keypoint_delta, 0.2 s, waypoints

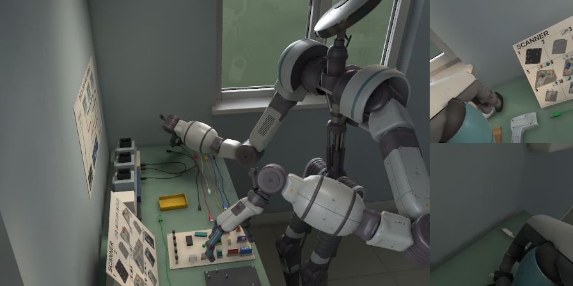R -206 1129 2001, -32 91 25, 79 11 60, 0, tips 24 44 132, 27 71 135, 9 56 79. L 55 860 910, 0 100 0, 89 0 46, 119, tips 21 14 152, 30 -130 154, 6 -130 154. Base. Camera 1911, 0 49 87, 100 -1 0

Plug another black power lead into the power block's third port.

R473499485482498463481502475t502512495i502487493m500500500 L500500501t500500500 B500500500
